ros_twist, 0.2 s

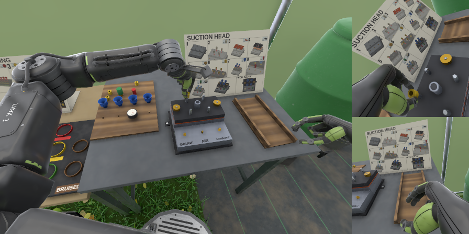R 445 -351 104, -4 72 -70, 100 8 2, 37, tips 15 21 124, 23 73 125, 7 73 125, -10 40 66, -21 39 59. L 551 49 135, 0 0 -100, -95 32 0, 5, tips 15 -34 124, 15 -61 125, 7 -45 63, -10 -42 56, -22 -41 51. Base. Head 10 49. Camera 99 12 510, 65 12 -75, 18 -98 0

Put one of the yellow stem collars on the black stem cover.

right_twist: {linear: {x: 0.000, y: 0.000, z: 0.000}, angular: {x: 0.00, y: 0.00, z: 0.00}}
right_gripper: {position: 0.037}
right_thumb: {thumb_x: 0.000, thumb_y: 0.000, thumb_z: 0.000}
right_index: {index_x: 0.000, index_y: 0.000, index_z: 0.000}
right_middle: {middle_x: 0.000, middle_y: 0.000, middle_z: 0.000}
right_ring: {ring_x: 0.000, ring_y: 0.000, ring_z: 0.000}
right_little: {little_x: 0.000, little_y: 0.000, little_z: 0.000}
left_twist: {linear: {x: 0.004, y: -0.001, z: -0.021}, angular: {x: 0.00, y: 0.00, z: 0.00}}
left_gripper: {position: 0.000}
left_thumb: {thumb_x: 0.005, thumb_y: -0.003, thumb_z: -0.001}
left_index: {index_x: 0.000, index_y: 0.000, index_z: 0.000}
left_middle: {middle_x: 0.000, middle_y: 0.000, middle_z: 0.000}
left_ring: {ring_x: 0.000, ring_y: 0.000, ring_z: 0.000}
left_little: {little_x: 0.000, little_y: 0.000, little_z: 0.000}
cmd_vel: {linear: {x: 0.000, y: 0.000}, angular: {z: 0.00}}
head: {pan: 0.00, tilt: 0.00}
